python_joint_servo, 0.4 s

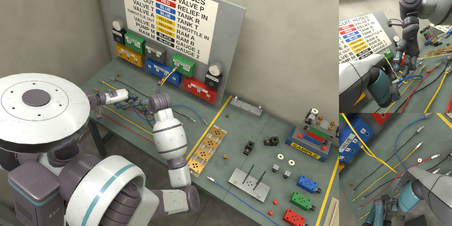R joints 48 16 -39 116 48 -94 126, 571 144 942, -14 90 -41, 39 -33 -86, 15, tips 21 33 153, 23 83 155, 9 54 93. L joints 10 15 8 132 46 -58 -25, 576 190 923, 46 -26 -85, -74 42 -53, 2, tips 24 -41 133, 27 -71 136, 9 -56 79. Torso joints 498. Base. Camera -71 -464 2067, 50 32 -80, 56 -83 2
right.servo_j([0.843, 0.274, -0.689, 2.021, 0.829, -1.635, 2.203])
right.gripper.move(0.015)
right.move_thumb(0.021, 0.033, 0.153)
right.move_index(0.023, 0.083, 0.155)
right.move_middle(0.009, 0.054, 0.093)
left.servo_j([0.183, 0.256, 0.134, 2.299, 0.807, -1.013, -0.436])
left.gripper.move(0.002)
left.move_thumb(0.024, -0.041, 0.133)
left.move_index(0.027, -0.071, 0.136)
left.move_middle(0.009, -0.056, 0.079)
torso.move(0.498)
base.move(0.000, 0.000, 0.000)

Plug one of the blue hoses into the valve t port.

right.servo_j([0.785, 0.276, -0.676, 2.022, 0.823, -1.525, 2.147])
right.move_thumb(0.022, 0.033, 0.153)
left.servo_j([0.183, 0.257, 0.136, 2.297, 0.811, -1.013, -0.436])
left.gripper.move(0.000)
left.move_thumb(0.025, -0.051, 0.129)
left.move_index(0.029, -0.060, 0.130)
left.move_middle(0.009, -0.056, 0.080)
